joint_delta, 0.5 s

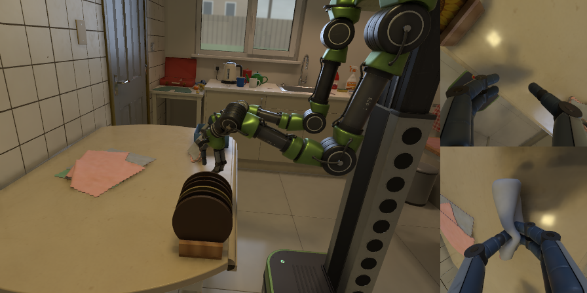R joints 10 -2 101 31 -37 146, 607 -256 872, 45 8 -89, -88 -15 -46, 0, tips 0 -9 145, 12 7 146, -12 8 146. L joints -5 5 106 31 -74 140, 555 110 907, 10 -10 -99, 68 -72 14, 48, tips 0 34 146, 12 -32 147, -12 -32 147. Torso joints 656. Base. Camera 493 1019 1342, 3 -93 -36, -100 -6 6

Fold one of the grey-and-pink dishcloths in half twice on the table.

R513466505538518455500t500526485i500480490m500480490 L500500500500500500499t500501500i500500500m500500500 B500500500
